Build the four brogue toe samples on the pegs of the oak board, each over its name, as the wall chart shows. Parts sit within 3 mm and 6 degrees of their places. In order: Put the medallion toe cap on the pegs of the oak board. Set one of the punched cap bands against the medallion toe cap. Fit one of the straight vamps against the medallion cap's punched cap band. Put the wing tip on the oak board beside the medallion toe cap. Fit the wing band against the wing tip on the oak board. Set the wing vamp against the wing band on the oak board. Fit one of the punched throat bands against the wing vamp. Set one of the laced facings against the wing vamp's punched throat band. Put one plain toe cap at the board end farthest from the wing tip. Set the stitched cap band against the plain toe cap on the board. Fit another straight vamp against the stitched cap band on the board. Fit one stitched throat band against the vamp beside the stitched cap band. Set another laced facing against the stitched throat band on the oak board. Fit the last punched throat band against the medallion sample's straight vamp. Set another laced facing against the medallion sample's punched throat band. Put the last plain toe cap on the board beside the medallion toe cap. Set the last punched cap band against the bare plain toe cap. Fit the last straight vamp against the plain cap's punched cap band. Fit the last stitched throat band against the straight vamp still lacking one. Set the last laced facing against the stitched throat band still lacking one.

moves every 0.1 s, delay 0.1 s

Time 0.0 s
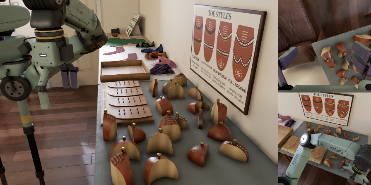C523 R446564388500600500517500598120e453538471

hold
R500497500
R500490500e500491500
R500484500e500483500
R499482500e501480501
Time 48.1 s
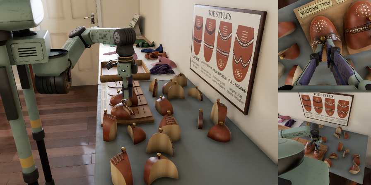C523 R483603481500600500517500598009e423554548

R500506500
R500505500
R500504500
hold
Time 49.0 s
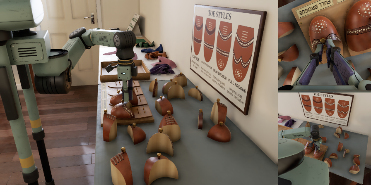C523 R483606481500600500517500598010e423555548

hold
hold
R501492497500498500500
R503483491500494500500
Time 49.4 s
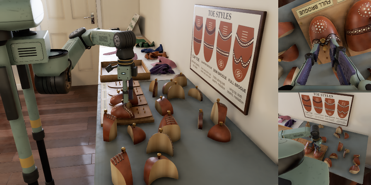C523 R483606481500600500517500598026e423555548

R508481476500485500500
R513487459500474500500e540471483
R517493447500466500500e557478478
R518497442499462500500e569496475
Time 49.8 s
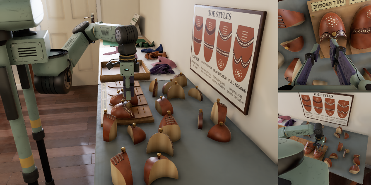C523 R486599472500600500496500600026e433546544

R519499441499461500500e570501470
R519499439499460499500e571506463
R518499440500460499500e564506458
R518499440499460499500e555501454
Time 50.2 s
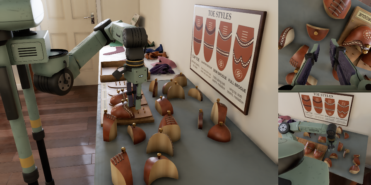C523 R494598447500600500443499582026e462544531

R519499441499461499500e548500451
R519498440499461499500e542499448
R519499440499461499500e537502446
R519499440499460499500e532501444
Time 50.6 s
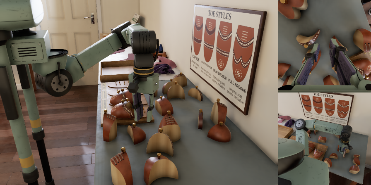C523 R502598422500600501408500539026e484544509

R519500443499461499500e528505445
R517502447499464499500e520502449
R514507459499473499500
R509512473499482499500
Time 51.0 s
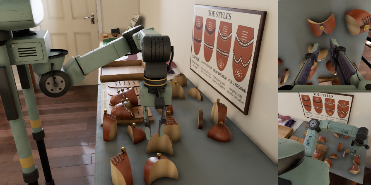C523 R508598400500600501400500491026e495545486

R505511488499490499500
R503505497
hold
R501500501
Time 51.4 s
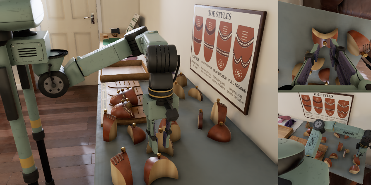C523 R512602390500600500405500468026e497546479

hold
hold
R499506500
R499513500500500501500
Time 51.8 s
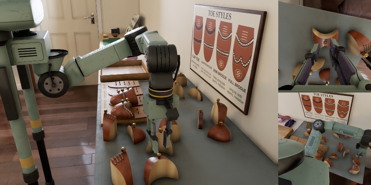C523 R512602390501600500405501468026e497546479

R499516500
R500515500
R500511500
R500508500
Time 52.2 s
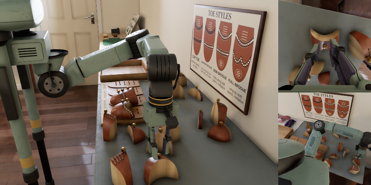C523 R511608390500600500405500468026e498548480

hold
hold
hold
R500500500
R500500500500500500474
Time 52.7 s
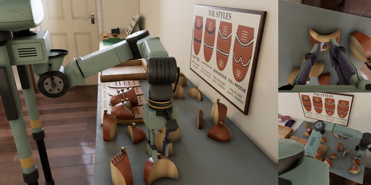C523 R511609390500600500405500468026e498549480

hold
hold
hold
hold
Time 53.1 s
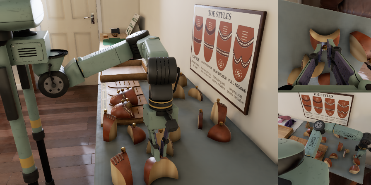C523 R511609390500600500405500468012e498549480

hold
hold
hold
R500498500
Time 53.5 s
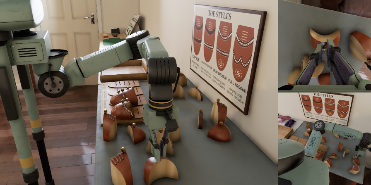C523 R511609390500600500405500468010e498549480

R500486500
R500471500
R500454500
R500442500
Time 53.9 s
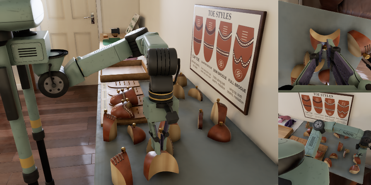C523 R511601390500600500405500468009e497547480

R499439502501499500500
R497444507501497500500e495488497
R494462522500491500500e496497514
R492480538500484500500e489496534
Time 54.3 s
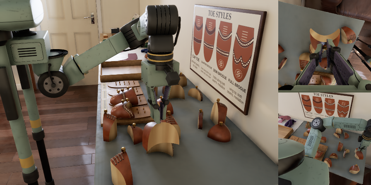C523 R510577392500600500406500465009e494538478

R489491553500478500500e481494549
R486496560500474500500
R485499562500472501500
R485500563501472501500
